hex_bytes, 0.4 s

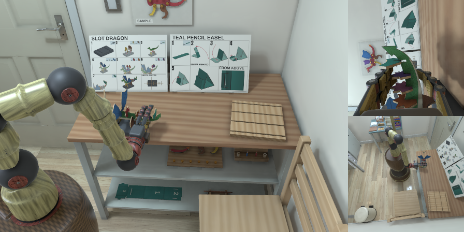R -150 866 1035, 23 -3 97, -3 100 3, 62. Base. Camera 1691, -2 65 76, 100 4 0

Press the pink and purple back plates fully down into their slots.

7F27EF80A7F67FF7AF87D800800800
